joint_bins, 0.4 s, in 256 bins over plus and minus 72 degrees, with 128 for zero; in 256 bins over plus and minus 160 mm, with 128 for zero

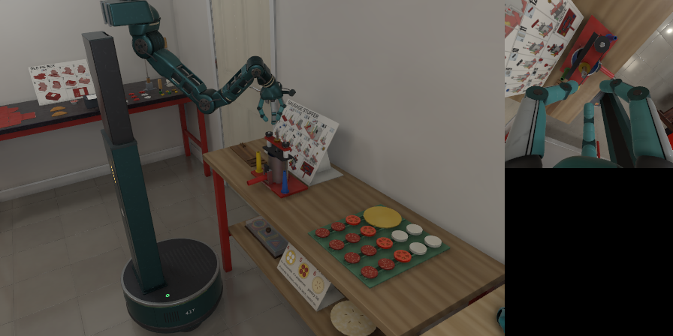R joints 49 42 91 33 -104 141, 459 -348 307, 1 -1 -100, -99 -11 -1, 40, tips 0 -28 152, 25 14 152, -24 14 152. Torso joints 782. Base. Camera -345 -1714 906, 40 79 -46, 88 -48 -5

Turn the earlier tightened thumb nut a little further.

119 116 133 130 133 121 68 128 128 128 128 128 128 128 128 128 128 128 128 128
